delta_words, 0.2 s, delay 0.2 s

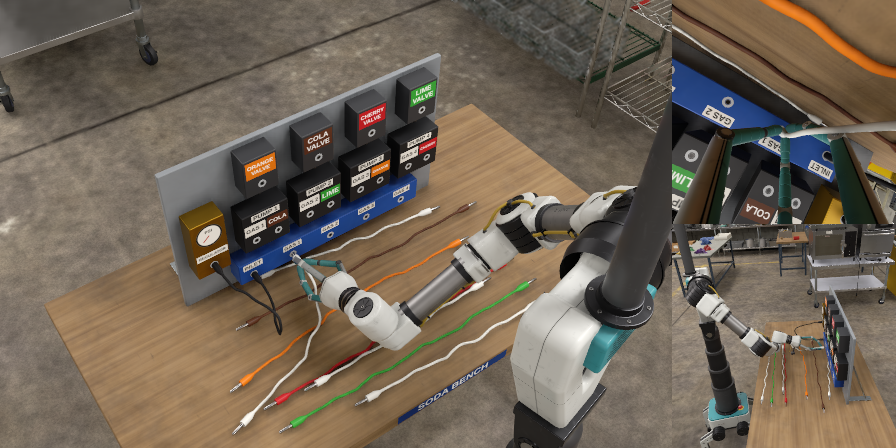R -94 1424 1219, -53 34 78, -82 1 -57, 7, tips 0 -9 198, 8 4 200, -9 8 199. Base. Camera 1492, -1 73 69, 100 1 0

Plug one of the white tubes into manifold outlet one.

R left 10 up 2 away 14 tipaway 0 open 24t500522491i467481482m530480484 B500500500
